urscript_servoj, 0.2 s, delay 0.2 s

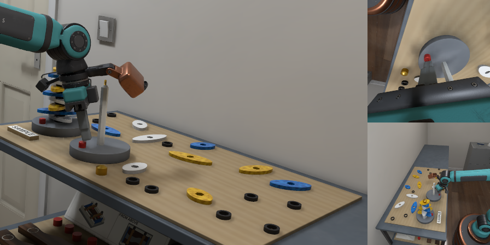R joints -12 -13 115 -11 67 46, 560 63 68, 22 -13 -97, 52 86 0, 0. Base. Camera 61 -1079 417, 55 80 -23, 84 -54 11
servoj([-0.2027, -0.2247, 2.0139, -0.1922, 1.1628, 0.8071])
rq_move(255)
set_base([0.000, 0.000, 0.0000])

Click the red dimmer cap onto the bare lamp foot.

servoj([-0.2037, -0.2198, 2.0410, -0.1951, 1.1319, 0.8150])
rq_move(254)
